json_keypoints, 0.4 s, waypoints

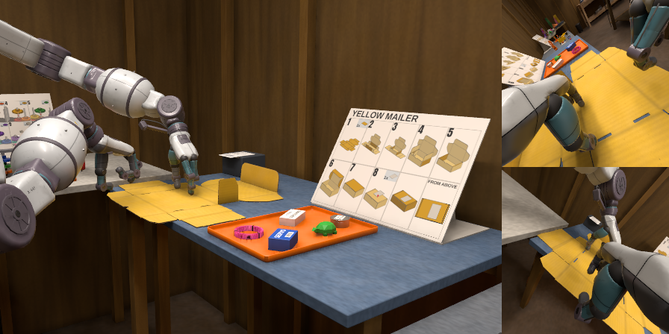R 492 45 50, 14 3 -99, 97 21 14, 30, tips 24 23 133, 25 93 135, 8 54 93. L 692 57 22, 0 0 -100, 0 100 0, 47, tips 20 -12 152, 21 -104 153, 9 -54 93. Base. Camera 25 -1269 362, 56 81 -19, 82 -57 0
{"right": {"points": [475.3, 41.7, 168.5, 467.5, 39.8, 46.2, 515.7, 50.2, 53.1], "thumb": [24.0, 23.3, 133.1], "index": [24.6, 92.6, 135.3], "middle": [8.4, 54.4, 93.3]}, "left": {"points": [691.5, 57.7, 141.5, 692.0, 90.9, 21.4, 692.1, 24.0, 21.6], "thumb": [20.2, -11.7, 151.8], "index": [21.4, -103.6, 152.9], "middle": [8.6, -54.5, 93.1]}, "base": [0.0, 0.0, 0.000]}

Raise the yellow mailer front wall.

{"right": {"points": [477.1, 41.5, 163.4, 469.6, 39.4, 41.1, 518.2, 49.9, 48.2], "thumb": [24.0, 23.4, 133.0], "index": [24.7, 92.3, 135.2], "middle": [8.4, 53.6, 92.8]}, "left": {"points": [691.4, 58.7, 129.9, 691.9, 90.4, 9.9, 692.0, 27.4, 9.8], "thumb": [17.2, -15.4, 150.8], "index": [21.5, -102.5, 153.2], "middle": [8.6, -54.2, 93.2]}, "base": [0.1, 0.0, 0.000]}
